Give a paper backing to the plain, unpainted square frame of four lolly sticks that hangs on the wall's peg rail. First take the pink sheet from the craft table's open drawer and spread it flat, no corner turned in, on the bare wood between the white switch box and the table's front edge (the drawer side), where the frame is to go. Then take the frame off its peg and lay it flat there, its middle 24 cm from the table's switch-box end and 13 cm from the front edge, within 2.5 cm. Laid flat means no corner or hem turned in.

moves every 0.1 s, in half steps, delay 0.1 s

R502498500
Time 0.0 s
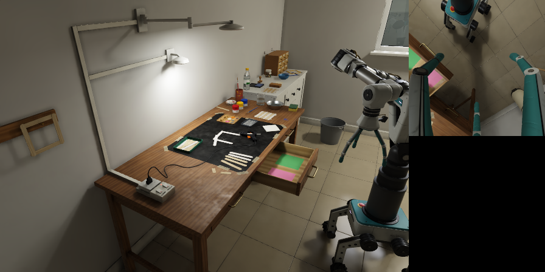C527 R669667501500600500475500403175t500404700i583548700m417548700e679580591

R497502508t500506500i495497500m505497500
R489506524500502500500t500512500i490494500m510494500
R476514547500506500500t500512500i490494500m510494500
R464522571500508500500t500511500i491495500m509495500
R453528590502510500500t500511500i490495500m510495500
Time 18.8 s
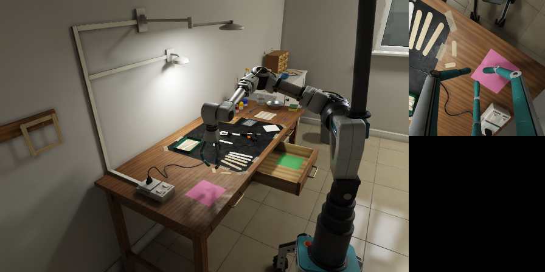C527 R507689529502600504444505417034t500476699i520512699m480512699e572597587

Rt500498501i502501501m498501501
Rt500479503i518510503m482510503
R502498498t500444501i548528500m452528500
Rt500418489i572541488m428541488
Rt500428482i567539480m433539480
Rt500456483i541524482m459524482
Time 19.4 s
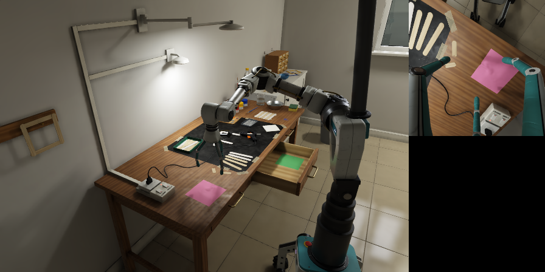C527 R507689529502600504444505417175t500393692i591552692m409552692e572597587

Rt500482491m483510490
hold
hold
hold
B502504499
B504510497
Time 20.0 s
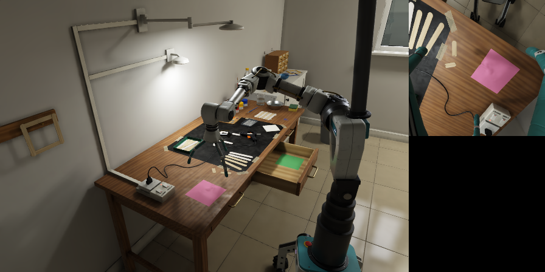C527 R507689529502600504444505417175t500375683i607562683m393562682e572597587

B507518494
B510524492
B514531490
B516536488
B518541486
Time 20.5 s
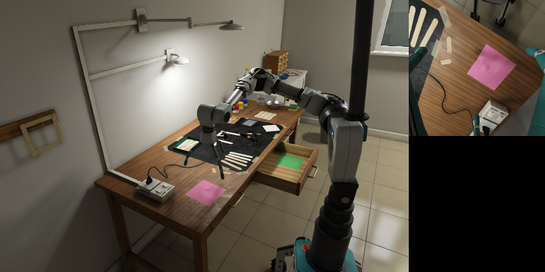C527 R501689523502600504442505418175t500375683i607562683m393562682e565597577

B520546484
B523551483
B525555482
B526559481
B528562479
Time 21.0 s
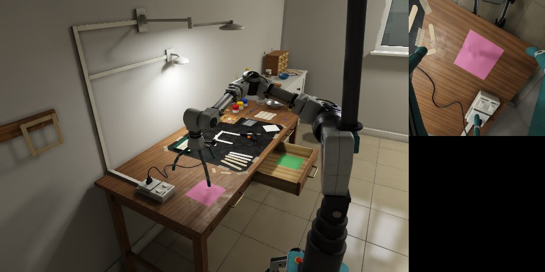C527 R485689510503600504437505422175t500375683i607562683m393562682e552597559

B529565478
B530567478
B530568478
B531568477
B531568477
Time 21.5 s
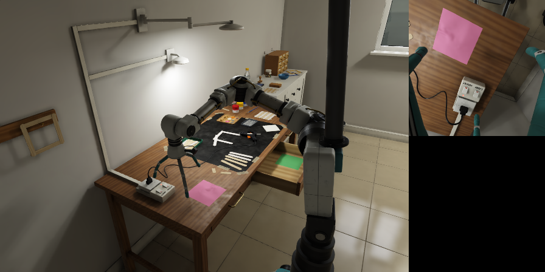C527 R463689494503600504431505427175t500375683i607562683m393562682e534597538

B530567477
B529566478
B529564479
B528562480
B526558480
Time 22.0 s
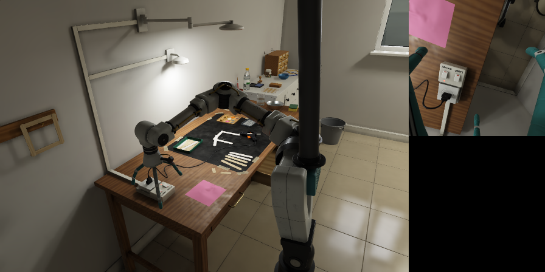C527 R440689480503600504426505433175t500375683i607562683m393562682e515597518

B524555482
B522550483
B520545485
B518540487
B515535489
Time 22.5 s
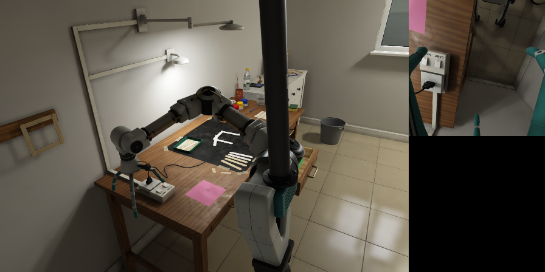C527 R422689470504600503422505438175t500375683i607562683m393562682e500597505

B512528490
B509522492
B507516495
B504509497
hold
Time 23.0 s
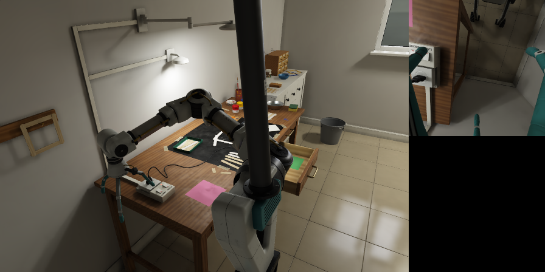C527 R413689466504600503420505440175t500375683i607562683m393562682e493597499

hold
R492486503510492501500t500502500i499499500m502499500
R478474503518484500500t500509504i493496504m507496504
R466460500528476501500t500513507i489494507m511494508
R460454499534472500500t500513508i490494508m511494509
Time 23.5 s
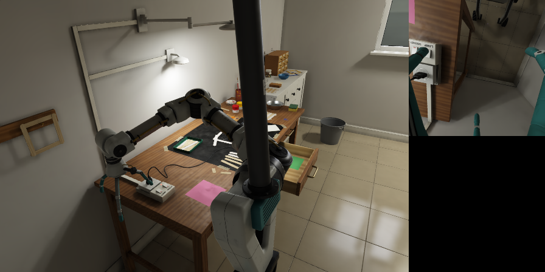C527 R411687468503600509423508437175t500381685i603560685m397560685e490595496

R458450499536470502500t500507505i491495507m510494508
R458452501538470501500t500505504i496497504m505497504
R458452503538470501500t500505503i495497504m504498503
R460452503538468499500i496497502m505497502e471468447
R460452503536468500500t500509503i489494505m511493505
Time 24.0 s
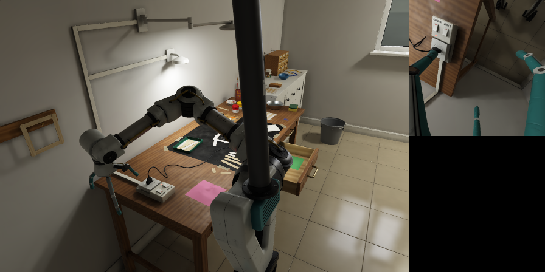C527 R402678470498594534437526426175t500394694i592553694m408553694e483589485

R460452505536468502500t500501501i498499501m502499501
R460454505536470502500t500504501i495497502m505497502
R461454507536470502500t500496499i505503498m494504498
R460454505538470501500m495503498
R460454505538468501500
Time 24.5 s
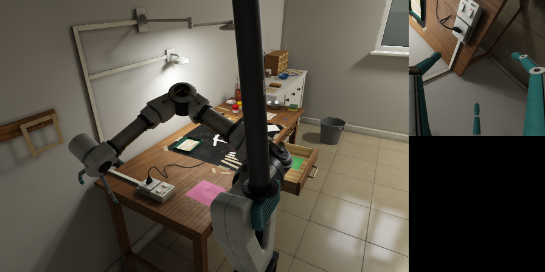C527 R393668473488582555454545423175t500397695i588551696m413550696e479583476

R460456505538468501500
R460456505536468502500
R463456507536470502500
R463454507536470502500e495482472
R463456509536470500500
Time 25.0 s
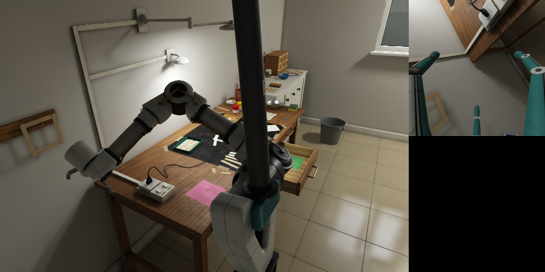C527 R384658476473566571470564429175t500395695i590552695m409552695e477580470

R461456509536468500500
R461456509536468500500
R463456509538468501500
R463456511538468501500e500500502
R463456511536468502500e500514518
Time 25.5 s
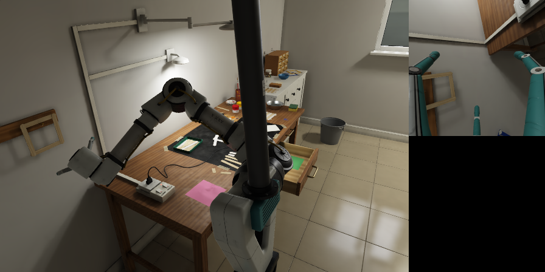C527 R374648479457546578485581443175t500395695i590552695m409552695e477576467

R463458513536470502500e502524530
R462460515536470502500e505532542
R460460515536468502500e505534542
R458462517536468502500e508536545
R456464521536468502500e510536545
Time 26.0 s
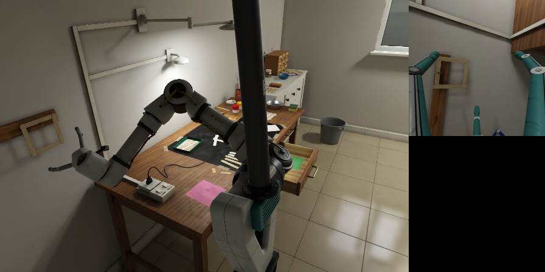C527 R365638482440526575495593464175t500395695i590552695m409552695e479581474

R455468524536468502500e512540549
R453472526538468501500e512548551
R451476530536468502500e515552553
R450482532534470502500e512554551
R446484535531474502500e511556543
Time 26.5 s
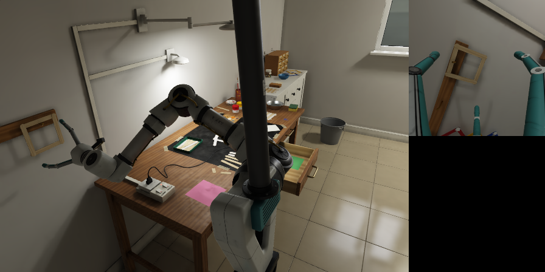C527 R354631487424508565500599488175t500395695i590552695m409552695e481590484

R444486535522482501500e502560532
R446490533e492560519
R461496525e494548513
hold
R494494503
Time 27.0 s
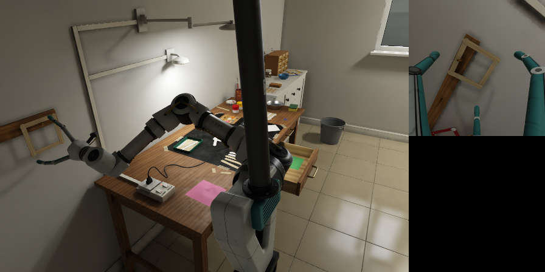C527 R343629494418500557500600500175t500395695i590552695m409552695e481599488

hold
hold
hold
hold
hold
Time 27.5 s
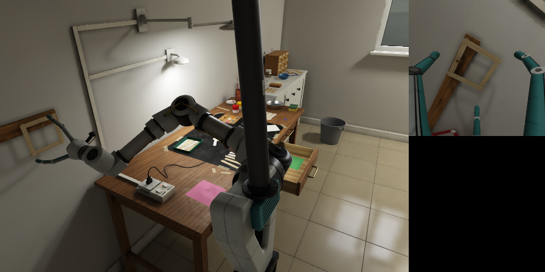C527 R343629494418500557500600500175t500395695i590552695m409552695e481600488

R499498494
hold
hold
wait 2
R486496504e494522501
R469496512e486540498
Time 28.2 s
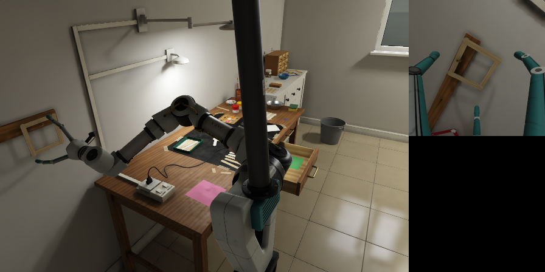C527 R343629494418500557500600500175t500395695i590552695m409552695e481600488

R448496522502498500500e479548491
R437498530504498500500e471544479
R438496534e471536473
R445496531
R457496525
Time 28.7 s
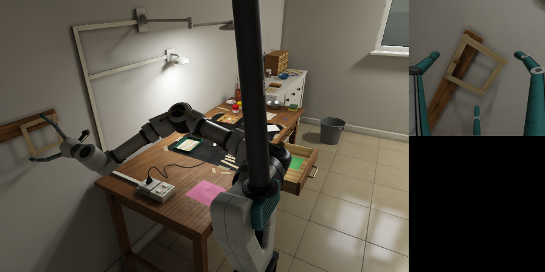C527 R332629499418499557500600501175t500395695i590552695m409552695e475608484

R468496518e482530482
R481496510e489524489
Re493518495
hold
hold
